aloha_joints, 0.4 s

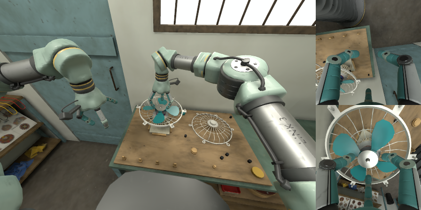R joints 107 -3 -106 58 -100 103 28, 567 56 220, 0 0 -100, -100 3 0, 72, tips 0 -44 147, 38 22 147, -38 22 147. L joints 112 60 -89 127 -112 124 138, 364 278 270, 0 0 -100, -38 92 0, 102, tips 0 34 146, 29 -17 146, -95 -55 130. Torso joints 349. Base. Camera 111 14 593, 76 10 -64, 13 -99 0
[1.956, 1.049, -1.548, 2.214, -1.958, 2.162, 2.409, 0.72, 0.000, 0.034, 0.146, 0.029, -0.017, 0.146, -0.095, -0.055, 0.130, 1.862, -0.058, -1.843, 1.010, -1.737, 1.796, 0.483, 0.51, 0.000, -0.044, 0.147, 0.038, 0.022, 0.147, -0.038, 0.022, 0.147, 0.349, 0.000, 0.000, 0.000]

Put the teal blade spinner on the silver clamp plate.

[1.955, 1.048, -1.548, 2.213, -1.959, 2.161, 2.409, 0.72, 0.000, 0.034, 0.146, 0.028, -0.016, 0.147, -0.095, -0.055, 0.130, 1.944, -0.082, -1.848, 0.932, -1.703, 1.892, 0.383, 0.51, 0.000, -0.044, 0.146, 0.039, 0.022, 0.146, -0.038, 0.022, 0.147, 0.349, 0.000, 0.000, 0.000]
